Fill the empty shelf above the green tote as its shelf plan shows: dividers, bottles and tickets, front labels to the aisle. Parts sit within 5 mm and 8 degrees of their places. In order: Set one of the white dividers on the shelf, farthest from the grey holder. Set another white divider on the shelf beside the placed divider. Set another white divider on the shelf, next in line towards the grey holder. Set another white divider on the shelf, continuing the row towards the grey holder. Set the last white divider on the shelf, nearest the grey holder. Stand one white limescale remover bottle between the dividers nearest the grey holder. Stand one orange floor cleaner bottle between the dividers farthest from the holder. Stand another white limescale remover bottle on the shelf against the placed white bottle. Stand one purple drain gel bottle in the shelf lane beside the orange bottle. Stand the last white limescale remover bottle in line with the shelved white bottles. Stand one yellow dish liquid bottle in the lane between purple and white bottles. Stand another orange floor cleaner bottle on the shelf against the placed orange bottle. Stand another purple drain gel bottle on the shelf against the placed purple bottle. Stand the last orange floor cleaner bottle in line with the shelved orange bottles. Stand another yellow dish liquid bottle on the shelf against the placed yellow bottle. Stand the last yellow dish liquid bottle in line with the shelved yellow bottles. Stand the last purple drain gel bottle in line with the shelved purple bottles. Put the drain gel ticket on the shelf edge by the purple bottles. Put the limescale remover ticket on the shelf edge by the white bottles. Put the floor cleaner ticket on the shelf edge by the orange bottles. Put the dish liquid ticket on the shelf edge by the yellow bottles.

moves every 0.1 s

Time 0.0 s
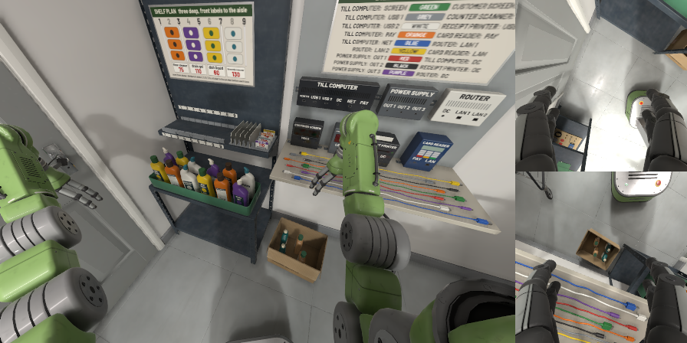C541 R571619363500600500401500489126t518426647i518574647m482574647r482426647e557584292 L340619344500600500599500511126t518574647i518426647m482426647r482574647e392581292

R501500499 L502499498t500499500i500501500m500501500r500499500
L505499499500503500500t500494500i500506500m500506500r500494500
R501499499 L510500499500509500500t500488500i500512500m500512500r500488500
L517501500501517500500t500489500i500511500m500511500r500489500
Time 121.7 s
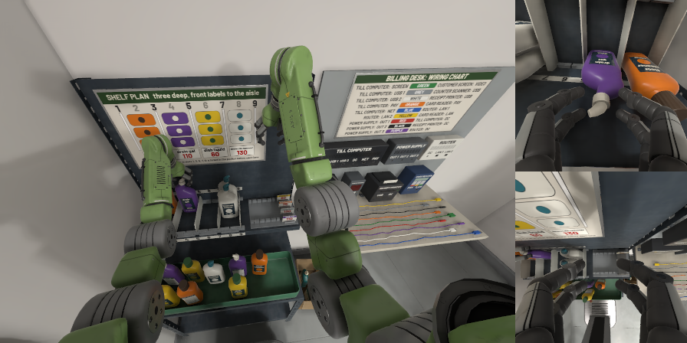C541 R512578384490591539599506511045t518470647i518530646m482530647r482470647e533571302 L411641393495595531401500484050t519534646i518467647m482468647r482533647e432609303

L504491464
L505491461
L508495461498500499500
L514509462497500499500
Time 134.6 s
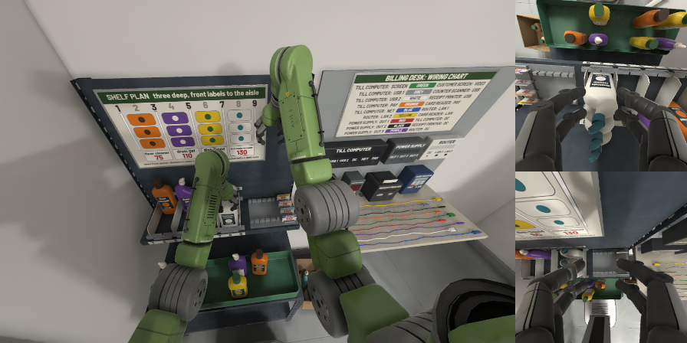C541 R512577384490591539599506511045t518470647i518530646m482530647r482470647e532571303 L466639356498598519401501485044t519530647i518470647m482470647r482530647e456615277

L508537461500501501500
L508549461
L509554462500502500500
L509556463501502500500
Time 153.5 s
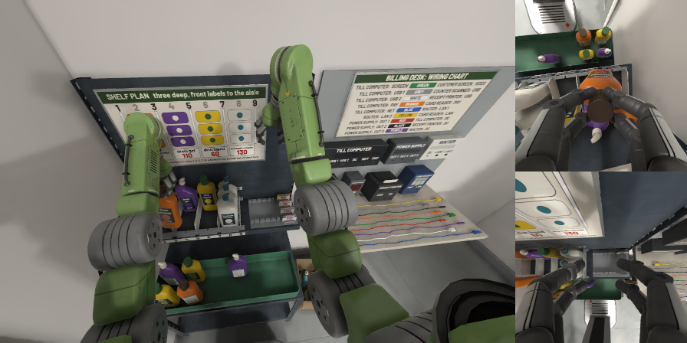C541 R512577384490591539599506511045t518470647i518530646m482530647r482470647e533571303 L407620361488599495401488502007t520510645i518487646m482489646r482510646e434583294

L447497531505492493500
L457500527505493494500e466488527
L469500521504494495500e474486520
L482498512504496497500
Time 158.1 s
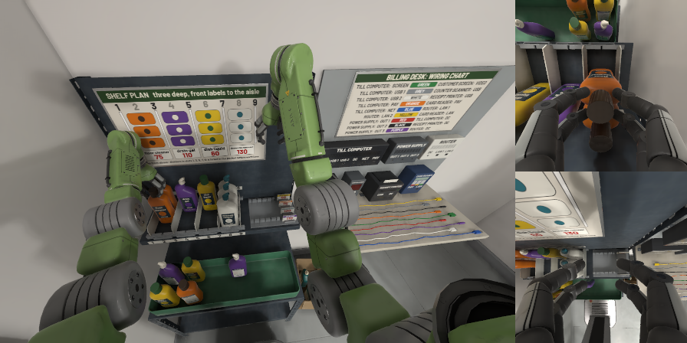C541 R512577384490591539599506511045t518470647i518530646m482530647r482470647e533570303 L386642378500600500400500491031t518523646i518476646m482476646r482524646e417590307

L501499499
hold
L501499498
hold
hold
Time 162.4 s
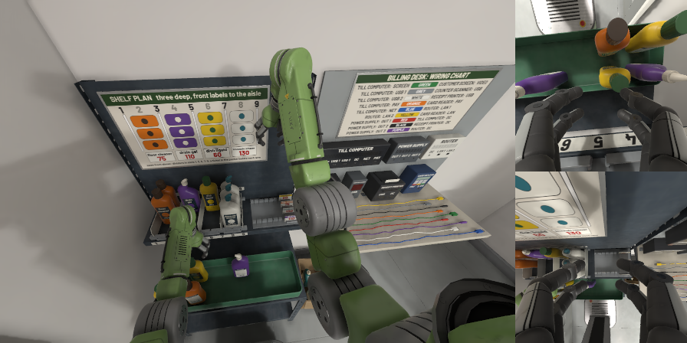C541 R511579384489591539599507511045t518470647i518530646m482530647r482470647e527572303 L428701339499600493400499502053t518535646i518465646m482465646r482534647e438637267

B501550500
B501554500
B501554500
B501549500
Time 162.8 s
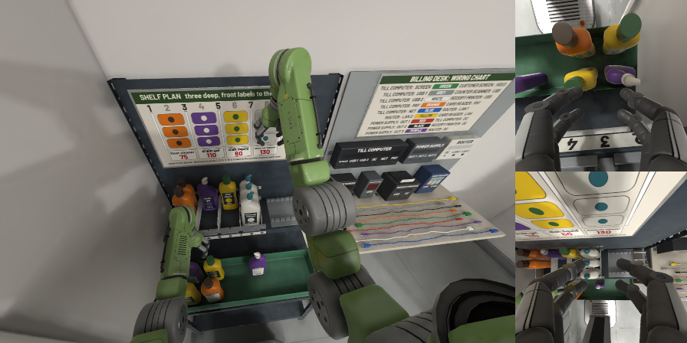C541 R512578384490591539599506511045t518470647i518530646m482530647r482470647e534572303 L430701339500600493400500502053t518535646i518465646m482465646r482534647e445637267

B501541500
B501531499
B501517499
hold
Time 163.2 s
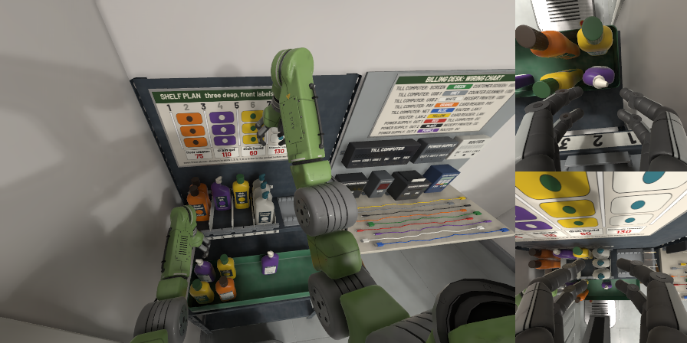C541 R513578384490591539599506511045t518470647i518530646m482530647r482470647e535572304 L431701340500600493400500502053t518535646i518465646m482465646r482534647e446637268

hold
hold
hold
hold
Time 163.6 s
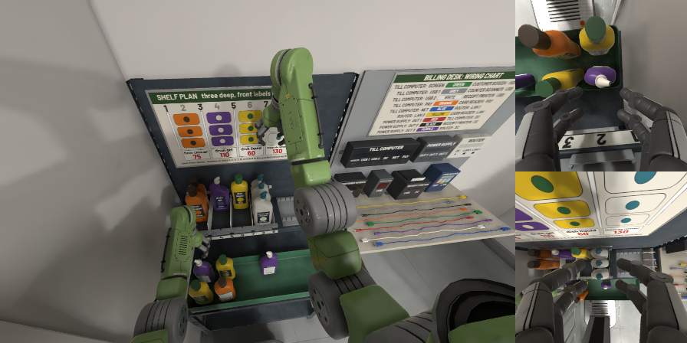C541 R512579384489591539599507511045t518470647i518530646m482530647r482470647e531572303 L429701339499600493400499502053t518535646i518465646m482465646r482534647e442637267

hold
hold
hold
hold
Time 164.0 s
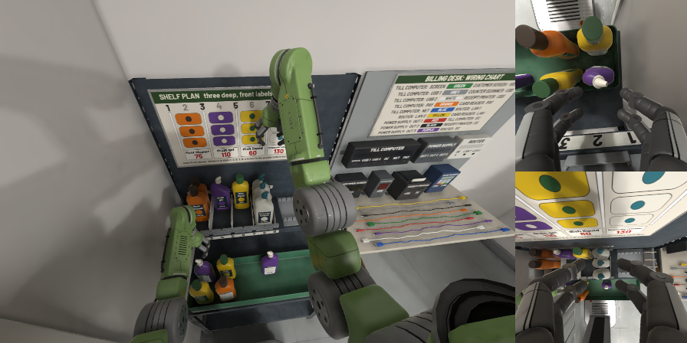C541 R512578384490591539599506511045t518470647i518530646m482530647r482470647e533572303 L430701339500600493400500502053t518535646i518465646m482465646r482534647e444637267

hold
L502505497
L501511496
L501511497
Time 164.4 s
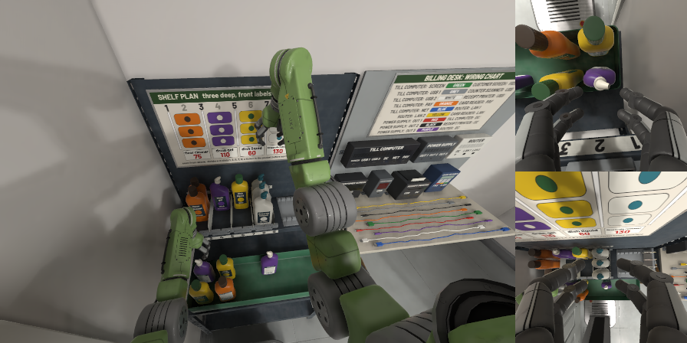C541 R512579384490591539599506511045t518470647i518530646m482530647r482470647e532572303 L429704339500600493400500502053t518535646i518465646m482465646r482534647e443638267

L500506499
L500502499
hold
L501499499
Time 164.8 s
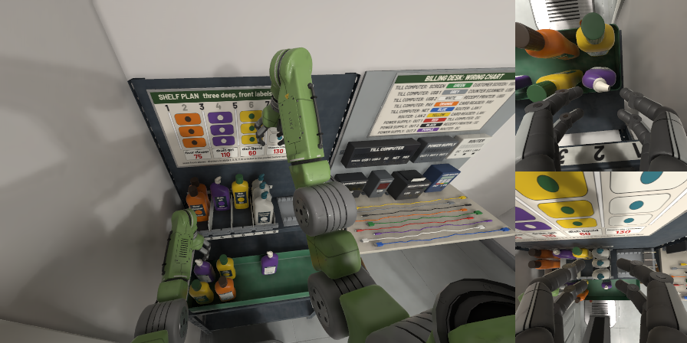C541 R512579384490591539599506511045t518470647i518530646m482530647r482470647e533572303 L430705339500600493400500502053t518535646i518465646m482465646r482534647e444639267

hold
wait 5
L500499499
hold
hold
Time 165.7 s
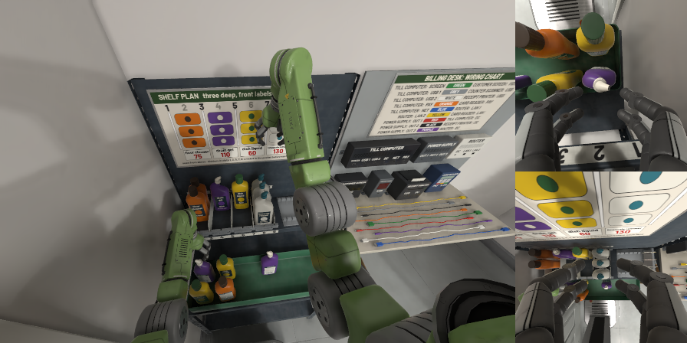C541 R512578384490591539599506511045t518470647i518530646m482530647r482470647e532572303 L430705339500600493400500502053t518535646i518465646m482465646r482534647e443638267

L499509499500501500500t500498500i500502500m500502500r500497500
L499518499t500495500i500505500m500505500r500495500
L499524499
L499523499500501500500t500495500i500504500m500505500r500495500
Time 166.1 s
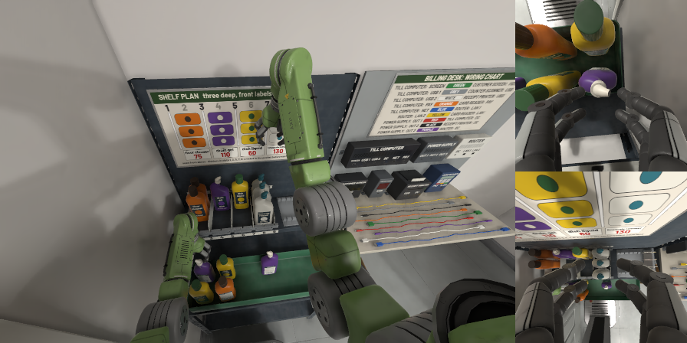C541 R512579384490591539599506511045t518470647i518530646m482530647r482470647e532572303 L429713339500600493400500503045t518530646i518469646m482469646r482530647e443640268

L501518499t500495500i500504500m500505500r500495500
L503512499t500495500i500504500m500505500r500495500
L504506499t500496500i500504500m500504500r500495500
Lt500496500i500504500m500504500r500495500
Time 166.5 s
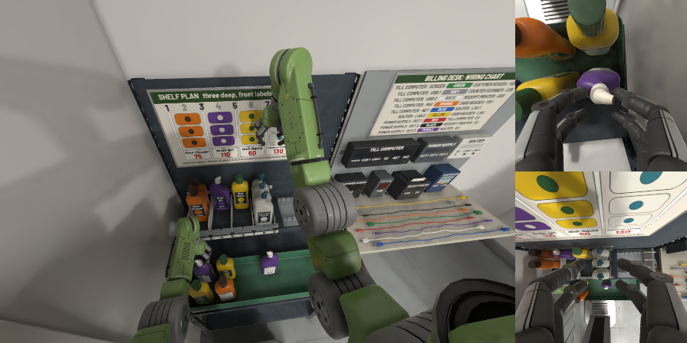C541 R512578384490591539599506511045t518470647i518530646m482530647r482470647e532572303 L430718339500600492400500503035t518524646i518474646m482475646r482524647e443640268

L502499499t500496500i500504500m500504500r500495500
Lt500496500i500504500m500504500r500495500
Lt500496500i500504500m500504500r500495500
L500499499t500496500i500504500m500504500r500495500
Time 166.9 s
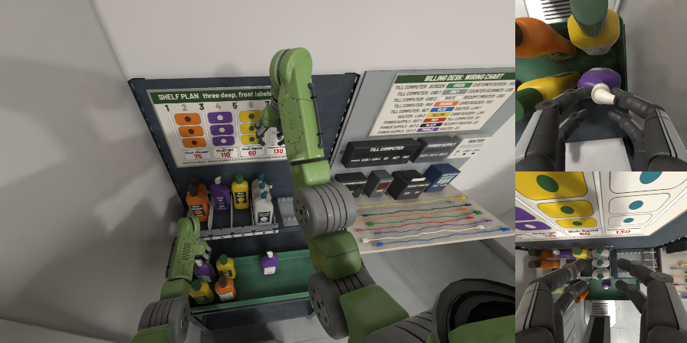C541 R512579384490591539599506511045t518470647i518530646m482530647r482470647e532572303 L430718339500600493400500503025t518520646i518478646m482480646r482518647e443641268

Lt500501500i500504500m500504500r500495500
Lt500501500i500499500m500504500r500495500
Li500499500m500504500r500495500
Lm500504500r500495500
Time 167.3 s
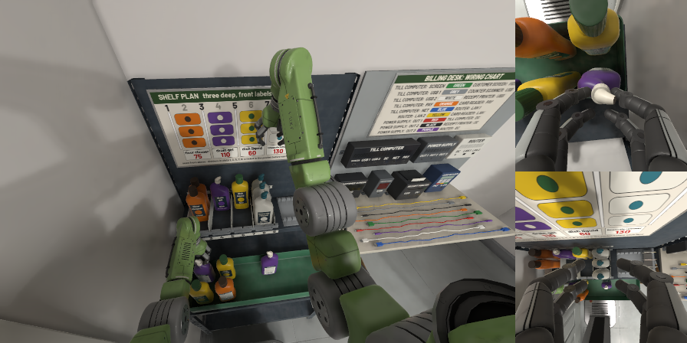C541 R512578384490591539599506511045t518470647i518530646m482530647r482470647e532572303 L430718339500600493400500503026t518520647i518478646m482484646r482512647e443641268

Lm500504500r500495500
Lm500504500r500495500
Lm500504500r500495500
Lm500504500r500495500
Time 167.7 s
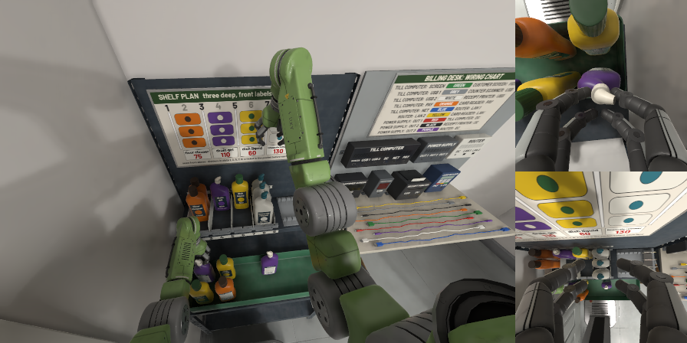C541 R512579384490591539599506511045t518470647i518530646m482530647r482470647e532572303 L430718339500600493400500503026t518520647i518478646m482489646r482507647e443641268

Lm500504500
Lm500504500
Lm500505500
Lm500503500
Lt500491497i500513496m500513494r500486493
Lt500498500i500502500m500504499r500498499
Lt500498500i500503500m500505498r500495498
Lt500489496i500515494m500518491r500482491
Lt500480491i500528487m500529482r500471481
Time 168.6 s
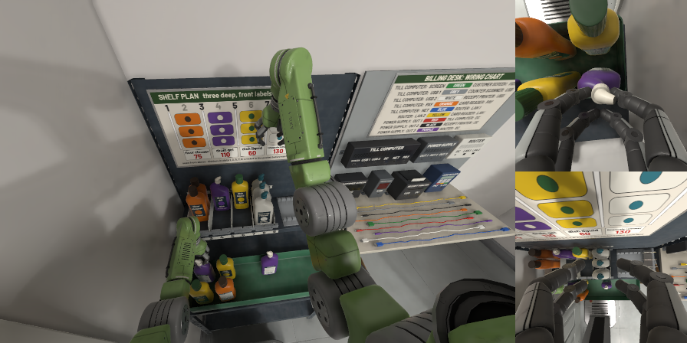C541 R512578384490591539599506511045t518470647i518530646m482530647r482470647e532572303 L430718339500600493400500503021t518518646i518481646m482493647r482504647e443641268

Lt500477489i500532484m500533478r500467477
hold
Lm500533479r500467478
Lt500484493i500524490m500525486r500475485
Lt500491497i500514495m500516492r500483492
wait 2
L500498499r500483491
L500495499
L500488499
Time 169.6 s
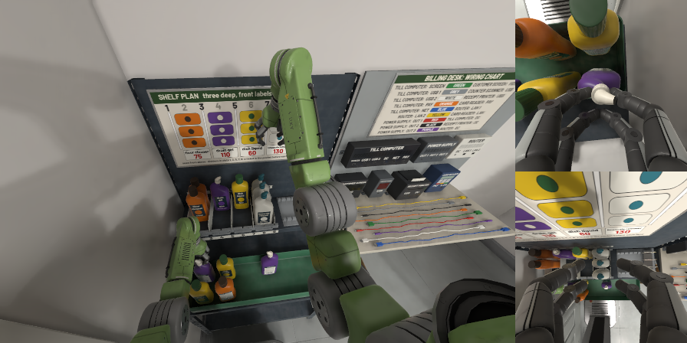C541 R512579384490591539599506511045t518470647i518530646m482530647r482470647e532572303 L430718338500600493400500503021t518518646i518481646m482494646r482504647e443641268

L500478499t500487495i500518493m500520490r500479489
L501464499500501500500t500485494i500521492m500523488r500476487
L503451499500503501500t500483492i500524489m500526485r500473484
L505441500499506501500t500481491i500527487m500529482r500471481
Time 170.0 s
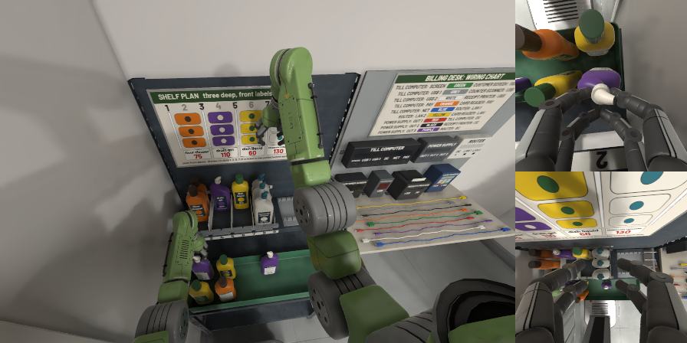C541 R512578384490591539599506511045t518470647i518530646m482530647r482470647e533572303 L431705338499600494400499505020t518518646i518481646m482494646r482504647e444639265

L507437501498509501500t500478490i500530485m500532480r500468479
L511434503497511501500t500478489i500532483m500533478r500467477
L517433504496513501500
L524435506496513501500
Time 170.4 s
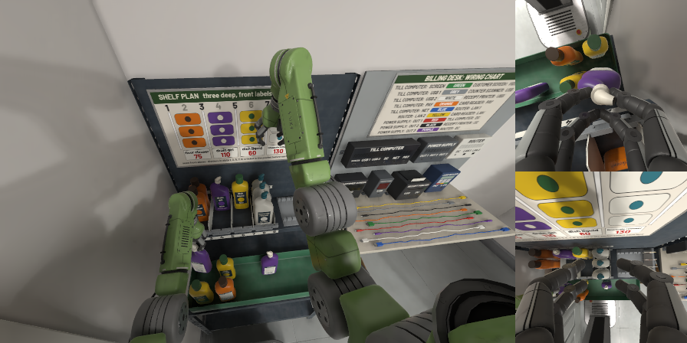C541 R512578384490591539599506511045t518470647i518530646m482530647r482470647e533572303 L435678339496600492402498520020t518517646i518481646m482494646r482503647e446629268

L530439508496512500500
L538445509496511500500
L544449509496511499500
L550454510497511499500
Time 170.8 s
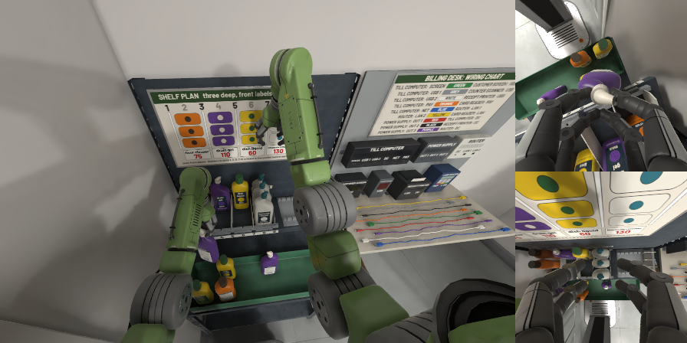C541 R512578384490591539599506511045t518470647i518530646m482530647r482470647e533572303 L447658343494599489406499534019t518517646i518481646m482494646r482503647e451612275

L553457510499512498500
L553459510500514497500
L549460509501518497500
L542462509503522496500
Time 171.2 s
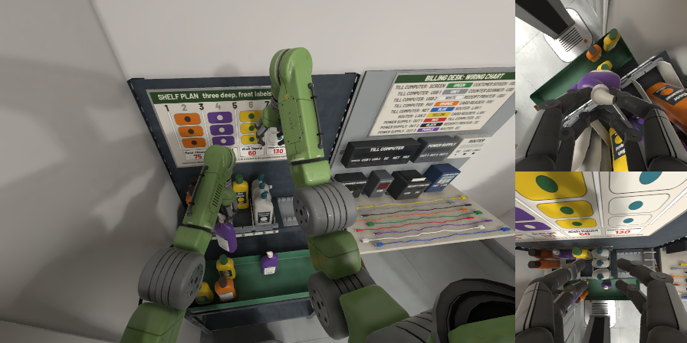C541 R512579384490591539599506511045t518470647i518530646m482530647r482470647e532572303 L470639348495599489416502555019t518517646i518481646m482494646r482503647e459596281

L533463508504526496500
L521467508504529497500
L512471508504532498500
L503476508504533498500e502490505
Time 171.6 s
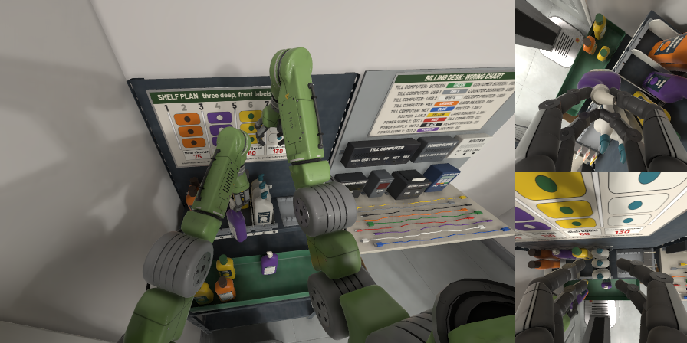C541 R512579384490591539599506511045t518470647i518530646m482530647r482470647e532572303 L481626352496600496446501584019t518517646i518481646m482494646r482503647e463587283

L496480509504533499500e500495506
Re500499502 L491486510503533500500e498499508
L488489511502533500500
L486493511501533501500
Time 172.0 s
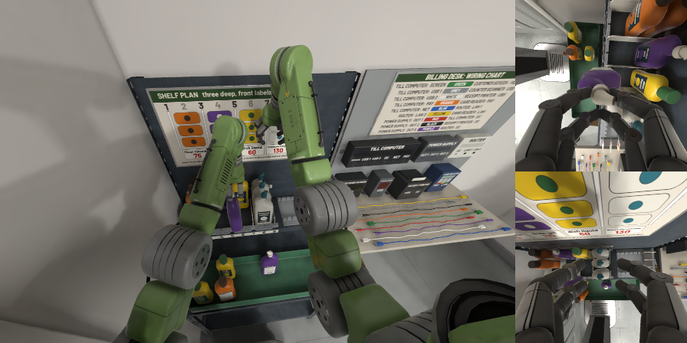C541 R512578384490591539599506511045t518470647i518530646m482530647r482470647e532571303 L478620357497600502492498600019t518517646i518481646m482494646r482503647e462585286

L485495512501533501500
L484497512501533501500
L483497513501532501500
L482498513501532501500
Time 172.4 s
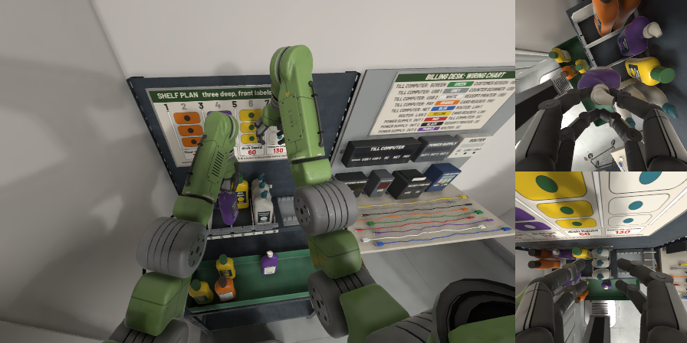C541 R512578384490591539599506511045t518470647i518530646m482530647r482470647e532571303 L472619363497600504539498592019t518517646i518481646m482494646r482503647e460581289

L481499513501533501500
L481500513501533502500
L481500513501533502500
L481500512501533501500
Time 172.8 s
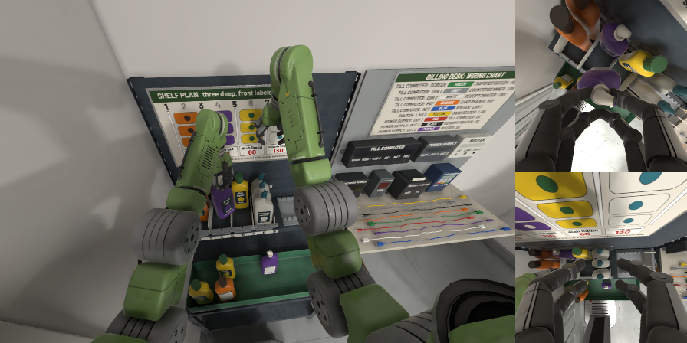C541 R512578384490591539599506511045t518470647i518530646m482530647r482470647e532571303 L464620370498600505577499564019t518517646i518481646m482494646r482503647e456579292

L481500512501533501500
L483500511501530501500
L485500509501526501500
L489499507502520501500
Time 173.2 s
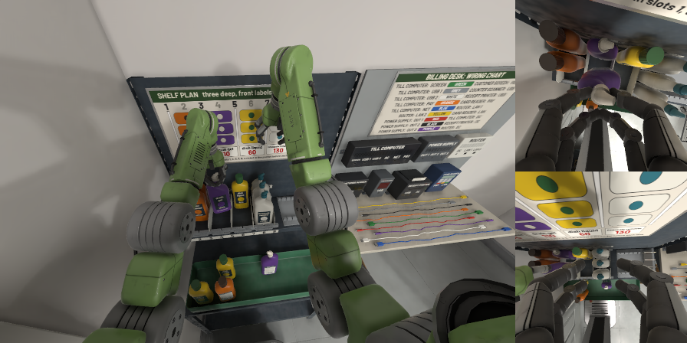C541 R512578384490591539599506511045t518470647i518530646m482530647r482470647e533571302 L457621375499600505597500525019t518517646i518481646m482494646r482503647e453578296

L492499504502514501500
L496498501501508501500
L498498499501504500500
L500497498501501500500
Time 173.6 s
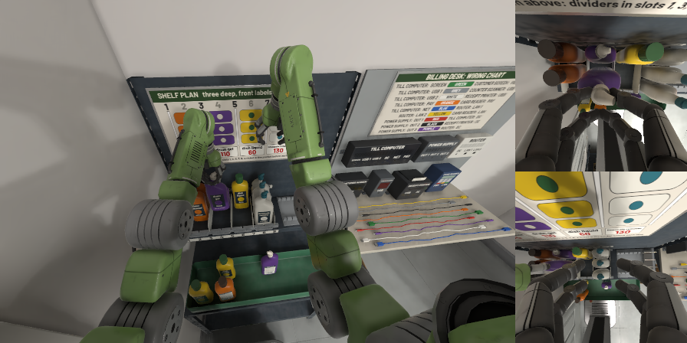C541 R512578384490591539599506511045t518470647i518530646m482530647r482470647e533571302 L454622377499600507599500510019t518517646i518481646m482494646r482503647e452578297

hold
hold
hold
hold
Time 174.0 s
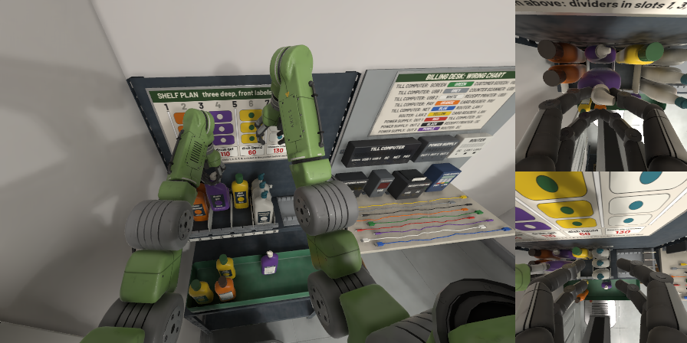C541 R512578384490591539599506511045t518470647i518530646m482530647r482470647e532571302 L454622377499600507599500510019t518517646i518481646m482494646r482503647e452578297

hold
L501497497
hold
L500497497
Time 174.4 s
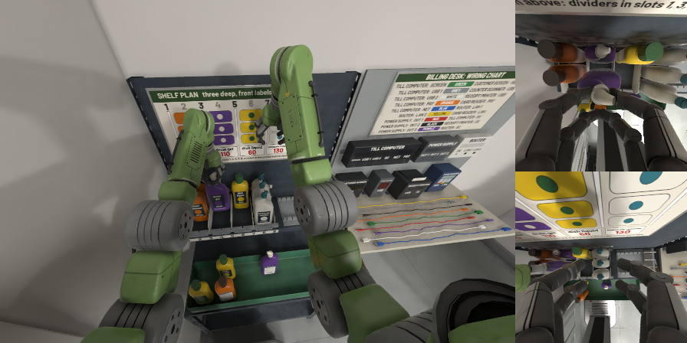C541 R512578384490591539599506511045t518470647i518530646m482530647r482470647e533571302 L454622377499600507599500510019t518517646i518481646m482494646r482503647e452578297

hold
hold
L500506499
L500514501
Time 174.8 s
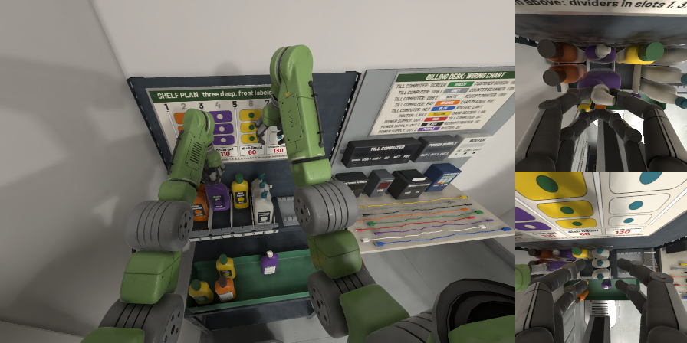C541 R512578384490591539599506511045t518470647i518530646m482530647r482470647e532571302 L454622377499600507599500511019t518517646i518481646m482494646r482503647e452579297

L500522502500500501500
L500523502501501501500
L500525501501501501500
L500524501
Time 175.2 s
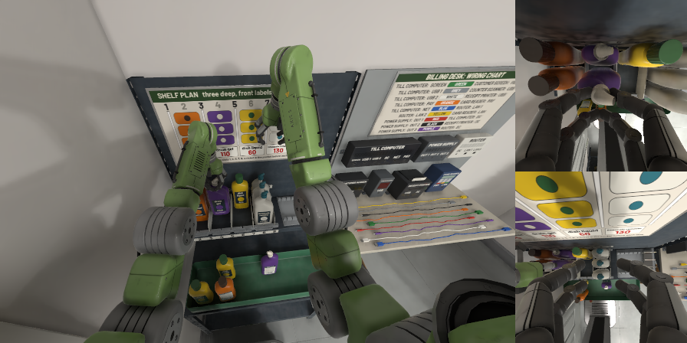C541 R512578384490591539599506511045t518470647i518530646m482530647r482470647e532571302 L454634378498600506600501510019t518517646i518481646m482494646r482503647e452585298

L500521500
L500517499
L500511498
L500506498
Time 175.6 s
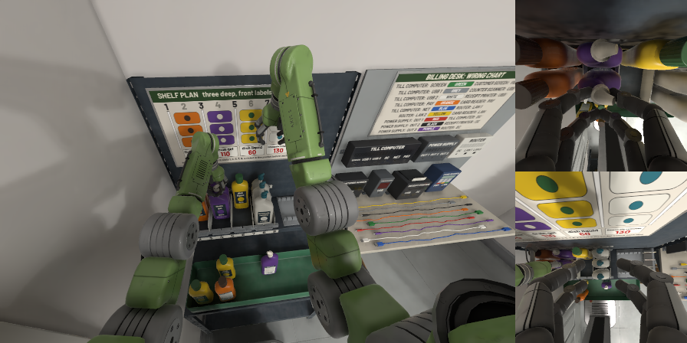C541 R512578384490591539599506511045t518470647i518530646m482530647r482470647e533571302 L454642379498600507600501510019t518517646i518481646m482494646r482503647e452591298

L500502498
Le500516507
Le500516507
Le500515507
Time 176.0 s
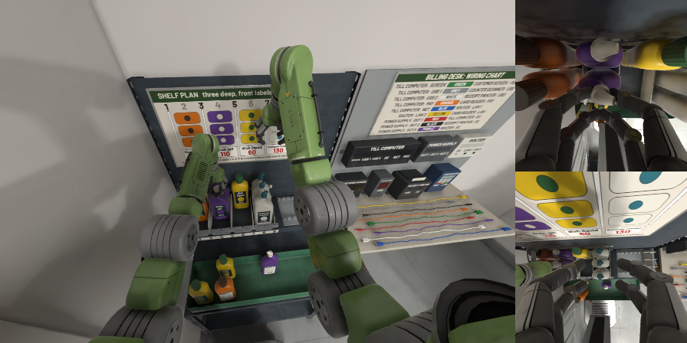C541 R512578384490591539599506511045t518470647i518530646m482530647r482470647e532571303 L454643379498600507600501510019t518517646i518481646m482494646r482503647e452592298

hold
Lt500479491i500533483
L500500498t500484493i500526488m500526485r500474484
Lt500494498i500509497m500509496r500490496
L501499498499501500500t500501500i500499500m500499500r500501500
Lt500501500i500499500m500499500
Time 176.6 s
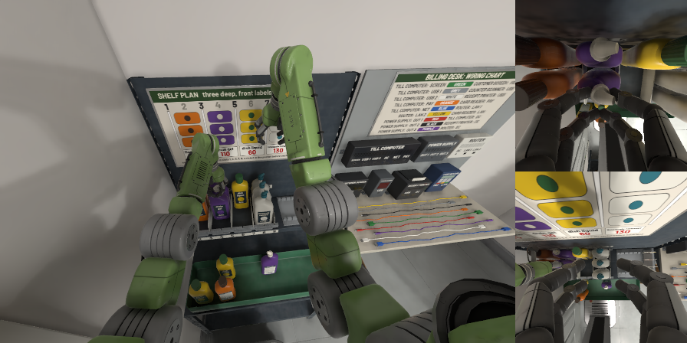C541 R512577384490591539599506511045t518470647i518530646m482530647r482470647e532571303 L454643379498600506600501509023t518518646i518479646m482492647r482505647e452591298

L500500499500500500500t500502500i500499500m500499500r500502500e500502502
Lt500502500i500499500m500499500e500503501
Lt500506500i500495500m500494500r500506500
Lt500511500i500489500m500483499r500517499
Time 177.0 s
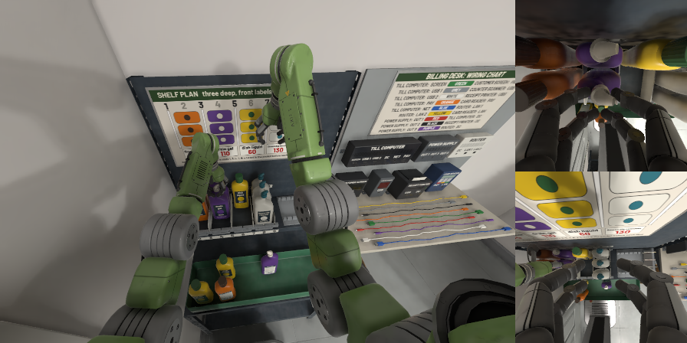C541 R512577384490591539599506511045t518470647i518530646m482530647r482470647e532571303 L454642379498600507600501509028t518521646i518477646m482490647r482507647e452591298

Lt500512500i500489500m500480499r500523499
Lt500507501i500493500m500485500
L500499498t500501500i500499500r500510500
L500499496t500498500i500502500
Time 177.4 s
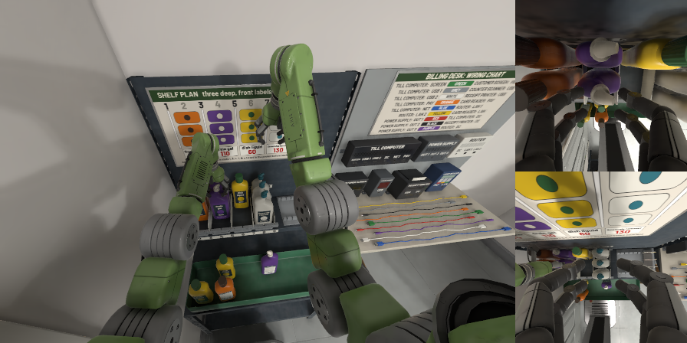C541 R512577384490591539599506511045t518470647i518530646m482530647r482470647e532571303 L454642379498600507600501509048t518532646i518468646m482471647r482529646e452591298

L501498488t500498500
L503496477i500502500m500499500
L504492467
L504490461
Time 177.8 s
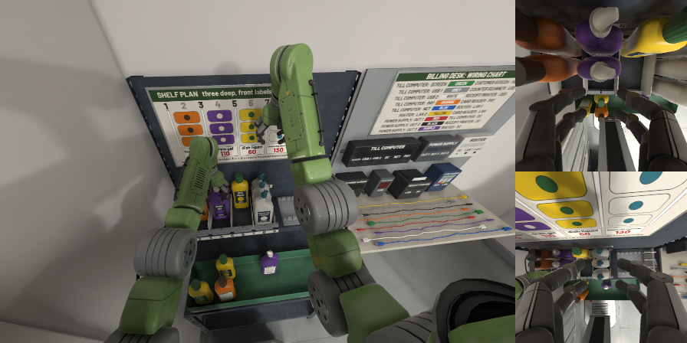C541 R512577384490591539599506511045t518470647i518530646m482530647r482470647e532571303 L455640369498600508600501509044t518530647i518470646m482470647r482529647e452594290

L504493459
L504501459497499500500
L505519457495498499500
L505536456495497499500
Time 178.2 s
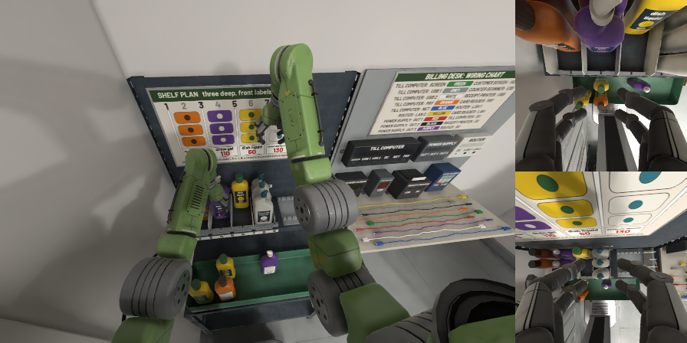C541 R512577384490591539599506511045t518470647i518530646m482530647r482470647e532571303 L457644353499600505599501511044t518530647i518470646m482470647r482529647e452598276

L505548456494497499500
L505552458494497499500
L505554458494497499500
L504554459494496499500
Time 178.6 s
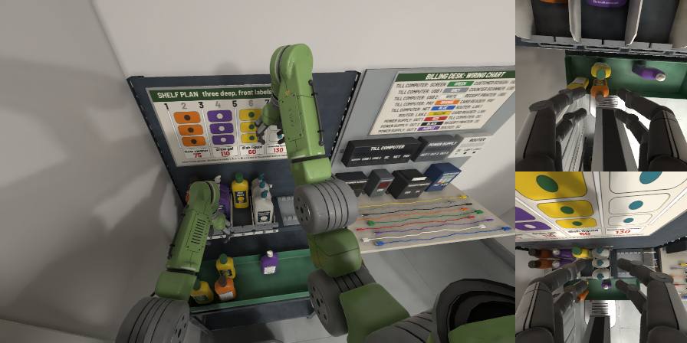C541 R512577384490591539599506511045t518470647i518530646m482530647r482470647e532571303 L459666335500600497599500515044t518530647i518470646m482470647r482529647e452611262

L504554460494496499500
L504555461494497499500
L504555463495497499500
L504553467495497499500
